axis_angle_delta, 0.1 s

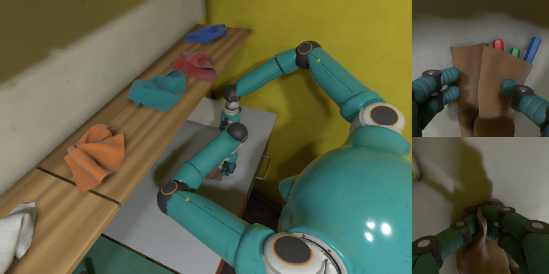R 542 -204 843, 2 10 -100, -99 -13 -4, 0, tips 0 -8 146, 12 9 147, -12 9 148. L 461 -31 863, 32 9 -94, 90 27 33, 43, tips 0 30 145, 12 -30 146, -12 -30 146. Base. Camera 50 418 1659, 50 -49 -71, -75 -66 -7

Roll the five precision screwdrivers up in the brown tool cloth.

right position: 0.0 0.0 -0.1; thumb: 0.0 1.1 -0.5; index: 0.0 -0.8 -0.4; middle: 0.0 -0.9 -0.4
left position: 1.2 0.2 -0.2; rotation: -0.15 -0.96 -0.24 0.1; gripper: 4.3; thumb: 0.0 0.0 0.0; index: 0.0 0.0 0.0; middle: 0.0 0.0 0.0
base: 0.0 0.0 0.0
